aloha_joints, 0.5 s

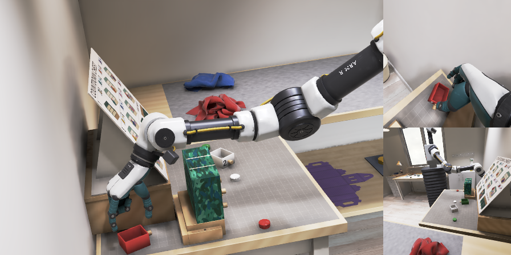R joints 29 40 62 45 -60 -17, 536 -553 82, 1 0 -100, 100 -5 1, 48, tips 15 3 125, 15 89 126, 6 43 74, -10 40 66, -21 39 59. Torso joints 399. Base. Camera 911 498 772, -43 -81 -40, -85 51 -11
[0.511, 0.694, 1.082, 0.780, -1.048, -0.301, 0.50, 0.015, 0.003, 0.125, 0.015, 0.089, 0.126, 0.006, 0.043, 0.074, -0.010, 0.040, 0.066, -0.021, 0.039, 0.059, 0.399, 0.000, 0.000, 0.000]

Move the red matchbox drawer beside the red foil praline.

[0.545, 0.641, 0.917, 0.779, -0.954, -0.415, 0.50, 0.015, 0.003, 0.125, 0.015, 0.090, 0.126, 0.006, 0.044, 0.074, -0.010, 0.040, 0.066, -0.021, 0.039, 0.059, 0.399, 0.000, 0.000, 0.000]
